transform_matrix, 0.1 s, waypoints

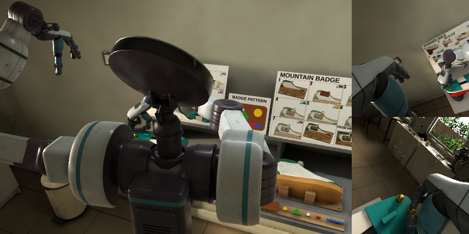R 663 374 207, 1 0 -100, -29 96 -1, 5, tips 24 39 133, 27 74 135, 9 55 79. L 454 521 681, 0 0 -100, -100 0 0, 119, tips 21 14 152, 30 -130 154, 6 -130 154. Base. Camera -634 -244 1216, 79 26 -56, 24 -97 -10
right matrix: -0.958 -0.286 0.007 0.663 -0.286 0.958 -0.004 0.374 -0.005 -0.006 -1.000 0.207; gripper: 0.005; thumb: 0.024 0.039 0.133; index: 0.027 0.074 0.135; middle: 0.009 0.055 0.079
left matrix: -0.001 -1.000 0.000 0.454 -1.000 0.001 -0.002 0.521 0.002 0.000 -1.000 0.681; gripper: 0.119; thumb: 0.021 0.014 0.152; index: 0.030 -0.130 0.154; middle: 0.006 -0.130 0.154
base: 0.000 0.000 0.000

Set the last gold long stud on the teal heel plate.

right matrix: -0.950 -0.311 -0.002 0.663 -0.311 0.950 -0.002 0.374 0.002 -0.002 -1.000 0.215; gripper: 0.007; thumb: 0.024 0.037 0.133; index: 0.027 0.075 0.135; middle: 0.009 0.055 0.078
left matrix: 0.001 -1.000 0.000 0.453 -1.000 -0.001 0.000 0.520 0.000 0.000 -1.000 0.683
